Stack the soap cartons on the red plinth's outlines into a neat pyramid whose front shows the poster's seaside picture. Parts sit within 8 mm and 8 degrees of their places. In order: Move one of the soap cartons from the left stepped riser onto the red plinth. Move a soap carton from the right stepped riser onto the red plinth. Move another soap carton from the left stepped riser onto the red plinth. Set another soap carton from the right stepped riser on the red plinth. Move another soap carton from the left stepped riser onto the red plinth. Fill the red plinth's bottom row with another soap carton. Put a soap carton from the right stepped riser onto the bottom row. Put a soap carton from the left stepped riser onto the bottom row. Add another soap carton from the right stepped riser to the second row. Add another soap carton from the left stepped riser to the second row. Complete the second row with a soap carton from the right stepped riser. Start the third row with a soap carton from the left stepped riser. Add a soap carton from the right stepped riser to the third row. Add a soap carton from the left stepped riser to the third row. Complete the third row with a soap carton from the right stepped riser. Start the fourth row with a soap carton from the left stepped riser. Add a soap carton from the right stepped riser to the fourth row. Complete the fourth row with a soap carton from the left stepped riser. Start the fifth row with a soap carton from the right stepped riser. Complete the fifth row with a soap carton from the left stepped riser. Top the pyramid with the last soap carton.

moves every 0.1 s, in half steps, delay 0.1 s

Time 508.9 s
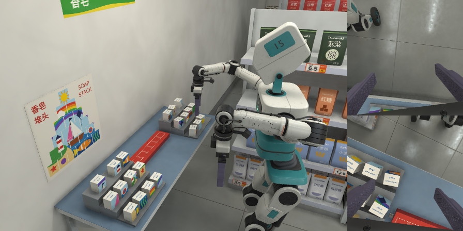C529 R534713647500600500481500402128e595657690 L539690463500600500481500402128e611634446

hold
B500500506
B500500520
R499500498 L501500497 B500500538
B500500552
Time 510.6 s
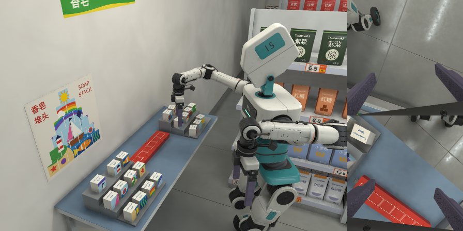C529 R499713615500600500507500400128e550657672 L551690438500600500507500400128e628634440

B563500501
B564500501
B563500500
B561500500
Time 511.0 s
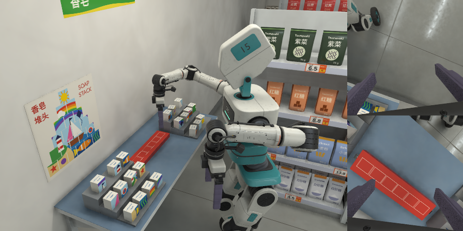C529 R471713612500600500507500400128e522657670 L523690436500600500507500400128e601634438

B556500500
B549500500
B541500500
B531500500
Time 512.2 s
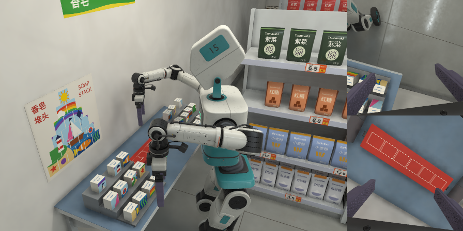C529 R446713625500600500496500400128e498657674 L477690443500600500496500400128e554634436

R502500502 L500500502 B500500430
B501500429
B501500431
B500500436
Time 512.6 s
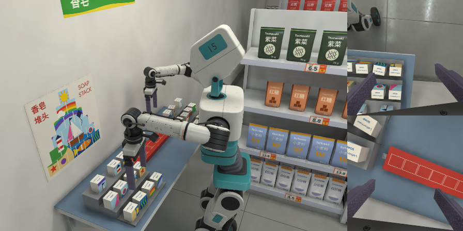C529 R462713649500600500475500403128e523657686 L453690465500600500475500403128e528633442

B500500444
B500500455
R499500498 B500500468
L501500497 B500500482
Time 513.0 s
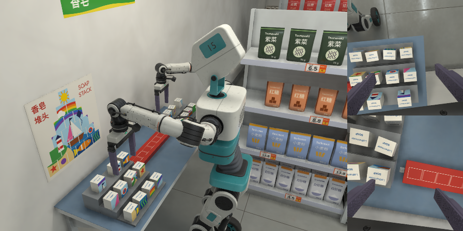C529 R477713665500600500460500409128e545657692 L439690484500600500460500409128e507633451

R499498498
R498498497 L501500497
hold
hold
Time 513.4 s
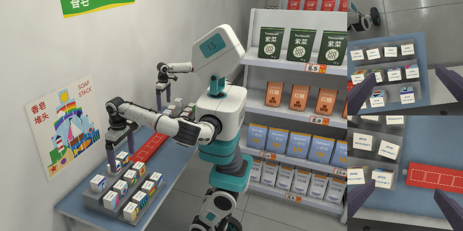C529 R479713666500600500458500409128e549657692 L438690486500600500458500409128e504633452

hold
R523498509501500502500
R550498517503500505500
R574496528504500509500
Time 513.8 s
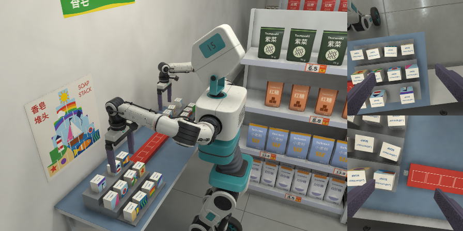C529 R482713667499600501458500409128e550657693 L438690486500600500458500409128e504634452

R588496535505500511500
R595496535504502509500
R597494534504502509500
R597494536504500509500
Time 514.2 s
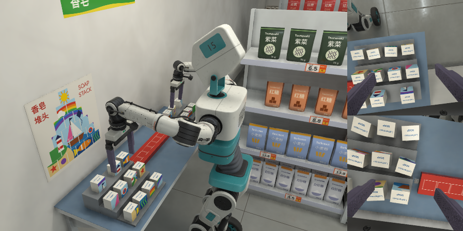C529 R502712674490599504457500410128e573660699 L438690486500600500458500409128e504634452

R597496536506500508500
R595496535506500508500
R595494535506502508500
R597494536506502508500
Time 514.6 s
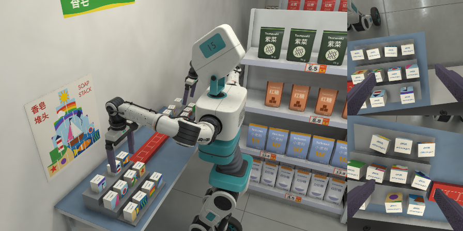C529 R523711682482598509457500410128e600668698 L438690486500600500458500409128e504634452

R597496536504500509500
R597496536504500509500e601560435
R590494534506500508500e579562435
R570496525503500505500e560546446
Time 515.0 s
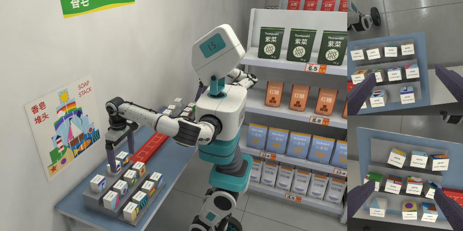C529 R544710690473596512457499410128e625680686 L438690486500600500458500409128e504634452

R547498517502502503500e538522460
R526500509
hold
hold
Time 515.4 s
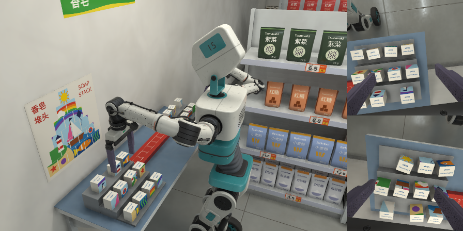C529 R553709693471595514456500410128e635687676 L438690486500600500458500409128e504634452

hold
hold
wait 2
L502500496499500503500
L503502491498502504500e514498496
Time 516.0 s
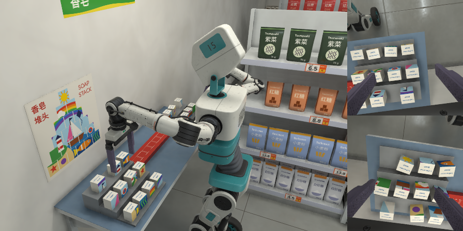C529 R553709693471595514456500410128e635686677 L438690486500600500458500409128e504634452

L506504487499502506500e521494496
L506504484498502508500e529496493
L511506481497502509500e535500488
L513510477498502511500e542502487
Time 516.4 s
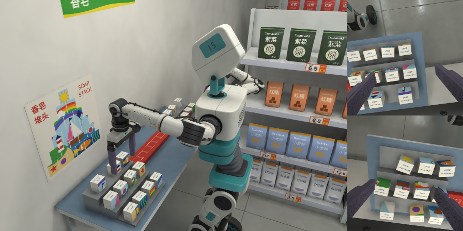C529 R552709693471595514456500410128e635686677 L439691484495600499457497410128e509633451

L515514476498504511500e549504487
L519516475501504512500e552510484
L522520476501504512500e557514484
L523526480503504512500e558520483
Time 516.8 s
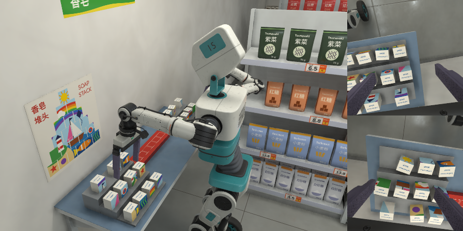C529 R553709693471595514456500410128e635686677 L442694478486599498455492411128e519635447

L525532488506504513500e558526483
L527534494508504512500e558532483
L527536501509506511500e555538485
L524538510511508512500e552544487
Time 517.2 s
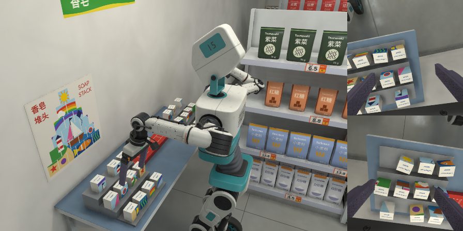C529 R552709693471595514456500410128e635686677 L447699475478597502453491412128e532640443

L522538519512508511500e550546488
L521534524514508510500e542546491
L517530529514506510500e536546493
L514526532513506508500e527544494
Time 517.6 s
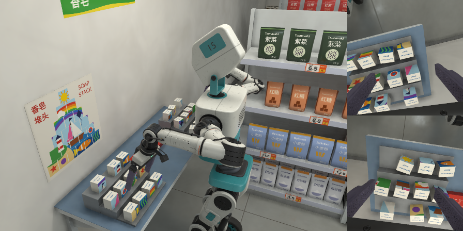C529 R553709693471595514456500410128e635686677 L452708478469594512449494414128e543650441

L511522531510506508500e521540496
L509516528509506506500e519532497
L507512522508506504500e513524498
L506508516505504504500e510514501
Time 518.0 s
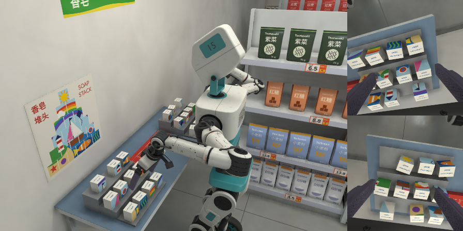C529 R553709693471595514456500410128e635686677 L455713485464590522445498416128e549659440

Le503508501
L499500503
hold
hold
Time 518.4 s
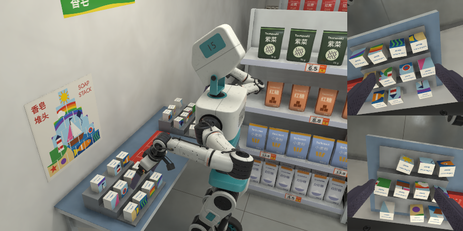C529 R553709693471595514456500410128e635686677 L456715488462589526443499418128e550661440

hold
R488516489498518497460 L494514499497518495460
R473536477494538492460 L489530498493538490460
R456554470492554488460 L479548494488556486460
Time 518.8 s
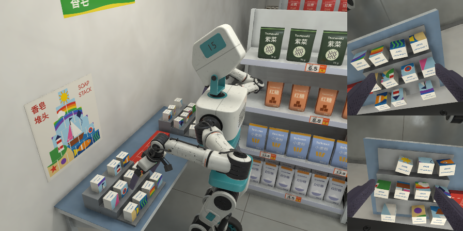C529 R551712692474595515447500415128e634685678 L455717488467590528435500424128e548661439

R448564465489566488460 L476556492481568486500
R448568455488572489465 L474558491478572488500
R451566444486570493500 L475558488474574491460
R459564431485568496500 L473560485475574495476
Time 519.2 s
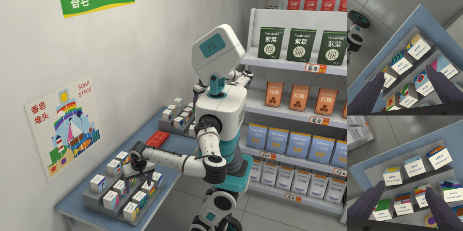C529 R540726683492598516413501451088e619675690 L450729486491596526406500466079e527663437

R467564426483570497500 L471558486474574498500
R467564426483570499500 L468556485475572502500
R466560431484566501500 L467552486476568507500
R470548448487554502500e449500510 L475540488480554506500
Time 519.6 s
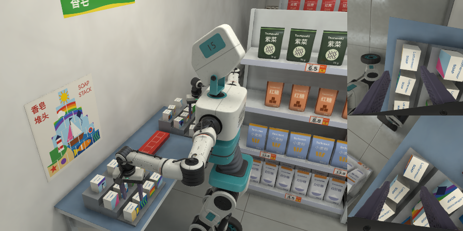C529 R532741667501600506400501501066e600672698 L443742483502600509402500522066e508667439

R475534466489538502500e468498507 L483526492489536505500e480512506
R486516483495520503500 L491512497495518503500
L497504499
R500498500498500501500
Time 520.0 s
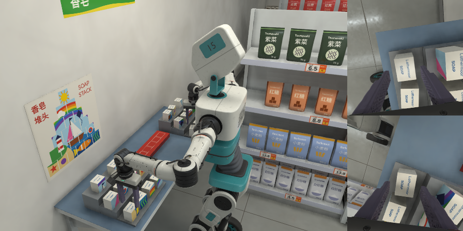C529 R528747660501600501403501524066e590672700 L440747481501600501410501544066e502669441

hold
hold
L500530500
L500560500
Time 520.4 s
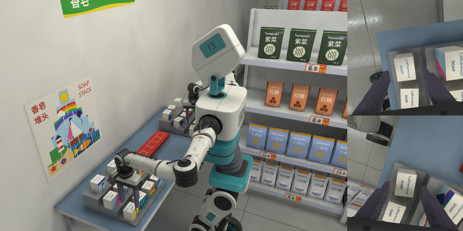C529 R528747660501600500403500524066e591672700 L440747481501600501410500544066e502669441

L500562500
L502546499499500503500
L500528500
L500516500
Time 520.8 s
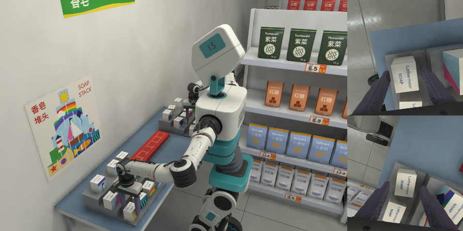C529 R528747660501600500403500524066e591672700 L440760481500600500410500544066e500670442

L500508500
hold
hold
L500498500500500500473
hold
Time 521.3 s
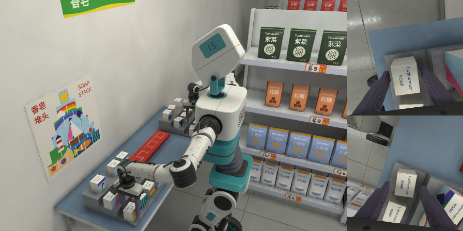C529 R528747660501600500403501524066e591672700 L440761481500600500410500544066e500670442

hold
hold
hold
hold
L500496500
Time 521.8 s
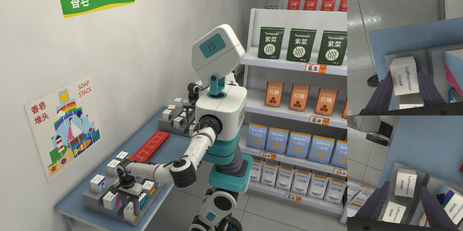C529 R528747660501600500403500524066e591672700 L440761481500600500410500544046e500670442

L500474500
L498444501
L500416507
L502404518
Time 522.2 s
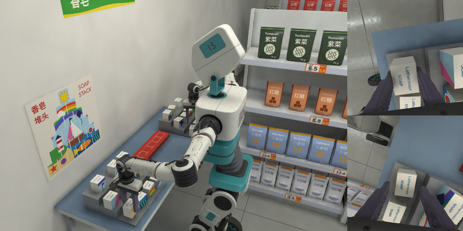C529 R528747660501600500403501524066e591672700 L440753482500600500410499544046e502669441

L503414541
L505434564
L506452585
L506464599
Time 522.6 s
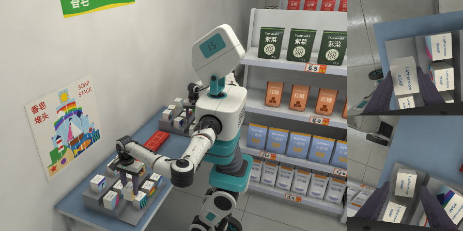C529 R528747660501600500403501524066e591672700 L441735492499600500410499544046e499670442

L508470605
L508472605
L508482605e424516556
L509490607
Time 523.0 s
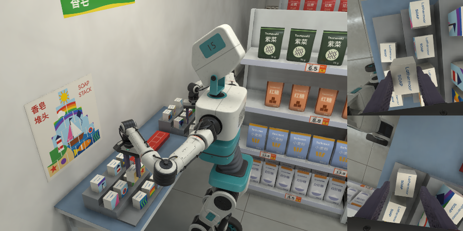C529 R528747660501600500403501524066e591672700 L443729516500600500410500544046e483676451

L507496608
L509500610
L510502609
L507502608
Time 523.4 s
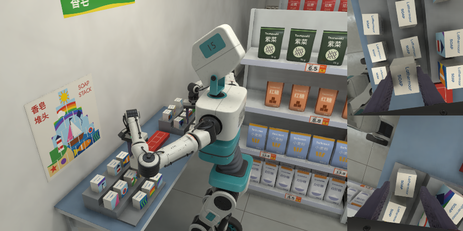C529 R528747660501600500403501524066e591672700 L444728540500600500410500544046e467679468

L507504608e453500592
L509506607e461484589
L510516604e470490588
L509528603e477506592
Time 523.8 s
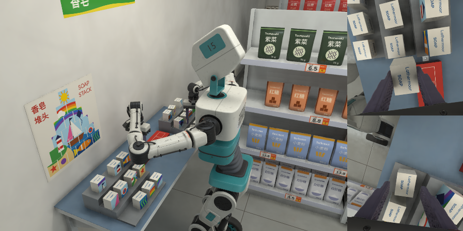C529 R528747660501600500403501524066e591672700 L446730563500600499410500544046e456679489

L507538601e485516592
L507542601e491516590
L507540601
L506538599
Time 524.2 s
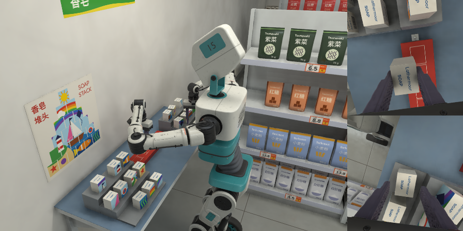C529 R528747660501600500403501524066e591672700 L448738586500600499410501544046e452681510

L506540599
L509540595
L506532578
L504522553
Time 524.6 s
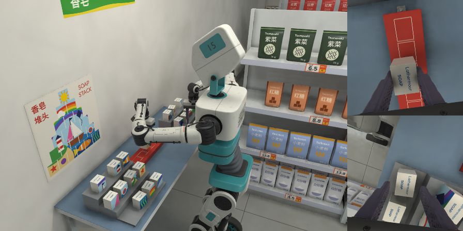C529 R528747660501600500403501524066e591672700 L450746607500600499410501544046e454685531

L501512526
hold
hold
hold
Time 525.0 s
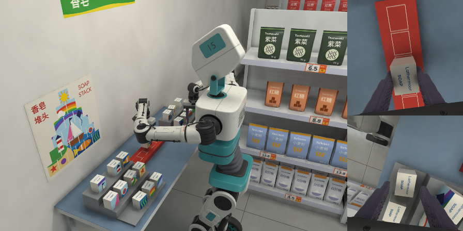C529 R528747660501600500403500524066e591672700 L450749612500600500410500544046e456686538

R500530500 L501516502
R498560501 L501532502
R498560501 L501534502
R500546500499500503500 L501524502
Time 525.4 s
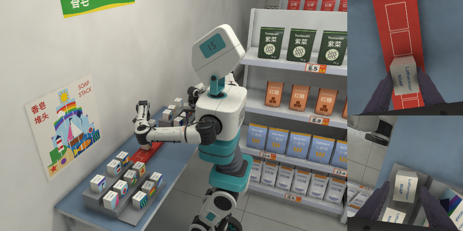C529 R528755660501600500403501524066e590674700 L450753613500600500410500544046e457688538

R500530500 L500516500
R500516500 L500508500
R500506500
R500502500
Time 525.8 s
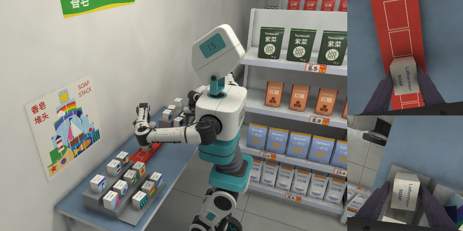C529 R528761660500600500403500524066e589676700 L450756613500600500410500544046e457690538

hold
R500500500500500500473 L500500500500500500520
hold
hold
hold
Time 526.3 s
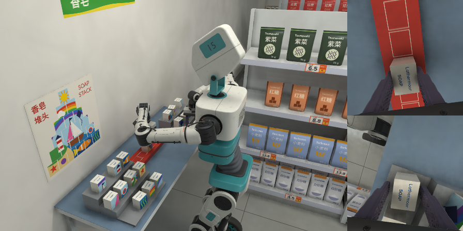C529 R528761660500600500403500524066e589676700 L450756613500600500410500544047e457690538

hold
hold
R500496500 L500496500
R500474500500500500504 L500478500
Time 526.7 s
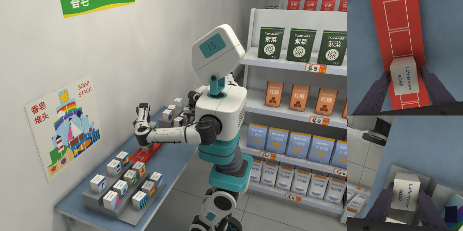C529 R528761660500600500403500524046e589676700 L450756613500600500410500544066e457690538

R496448498 L499458498
R481428493500502500500 L498442487
R466416489e462472504 L497438471e486464471
R449416486502504499500e440466504 L494450448
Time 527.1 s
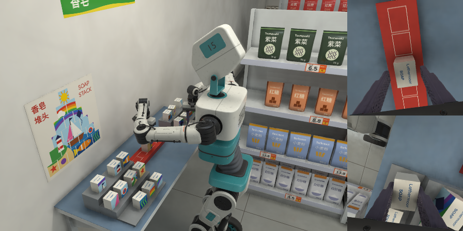C529 R525749659499600500403500525046e589674700 L450746611500600500410500544066e456686537

R437422482502506499500e427468503 L493470428
R432432478500508500500e420470496 L491484415
R427446477500508500500e420468491 L490490410
R421478476500508500500 L491492407
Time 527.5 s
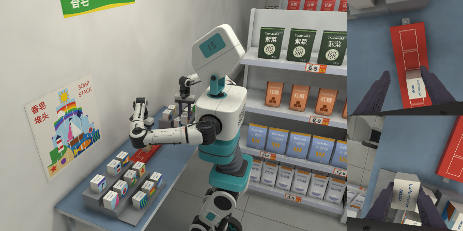C529 R511732655500600500405500530046e574666700 L448740594499600501410499544066e452682522

R415508473500508500500 L491492407
R410530474499508503500 L492492409
R410540474499508503500 L492492409
R412544472499508503500 L492492409
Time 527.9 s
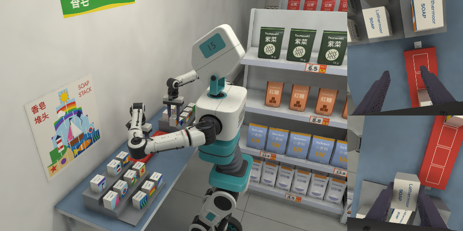C529 R492735649501600500407501536046e554664696 L446738574499600501410499544066e453682502

R409544472501508502500 L491494407
R409544472501508502500 L490496410
R414542476499508503500 L492498416
R432534481501506504500 L495498436
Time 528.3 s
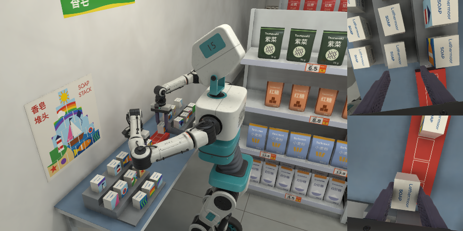C529 R473744643501600500409501541046e535669687 L444737554500600501410499544066e458682483

R452524486502504503500 L497498459
R475514495 L498500479
hold
R498500501498500501500
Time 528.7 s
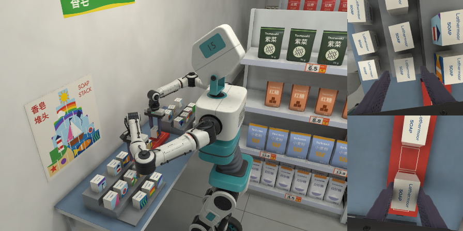C529 R464749640500600501410500544046e527672680 L444737546500600501410500544066e463681474

R500498500
R500502500 L500506500
R500516500 L500530500
R501530502 L501556502
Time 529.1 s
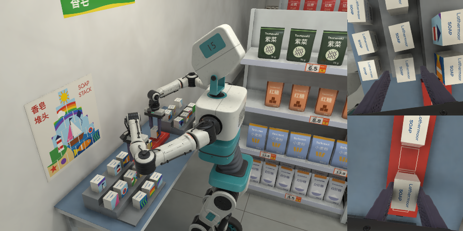C529 R464750640500600500410500544046e527672680 L444738546500600500410500544066e463681474

R501530502 L501560502e503514498
R500524500 L503548501
R500516500 L500528500
R500508500 L500516500
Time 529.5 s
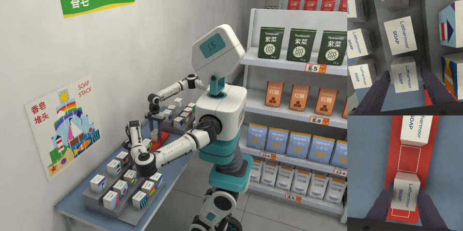C529 R464756640500600500410500544046e527675680 L444750546500600500410500544066e464684474

R500504500 L500508500
hold
R500500500
R500500500500500500520 L500500500500502500474
hold
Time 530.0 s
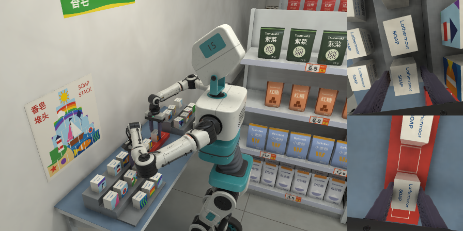C529 R464756640500600500410500544046e527676680 L444751546500600500410500544066e464685474

hold
hold
hold
hold
R500496500 L500496500500500500493
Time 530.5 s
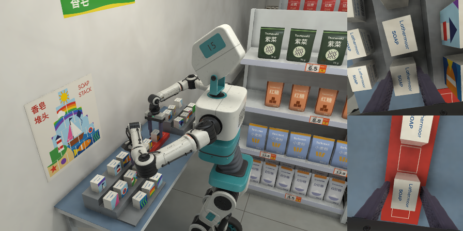C529 R464756640500600500410500544066e527676680 L444751546500600500410500545046e464685474

R500474500 L501476502500500500504
R502450503 L501452504
R511434519500498500500 L497432514
R517430539500496500500e526458521 L495422528
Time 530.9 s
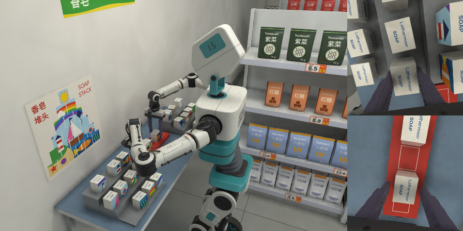C529 R464749641499600500410500544066e527673680 L444744547500600500410500545046e463684474

R528440563499494498500 L490420546
R537452581499492498500 L488428558
R539460587500492500500 L487438567e471464565
R542460588502492499500 L486452565500498500500e475454563
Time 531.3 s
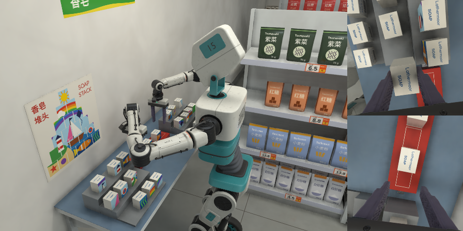C529 R471736656499600500408500539066e537666688 L442727558500600500411500545046e458679484

R542462588502492499500 L487488559e482476553
R541466590499490498500 L489528555e488504547
R541476593499490498500 L489558555
R543486594502492499500 L490574553
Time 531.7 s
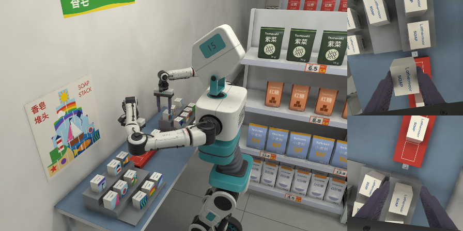C529 R480728676499600499405500532066e551664695 L439728571501600500410501544046e453674497

R543492594502492499500 L490580553
R541494590502492499500 L490578550
R534498576502492499500 L492562539
R524500554 L495542525
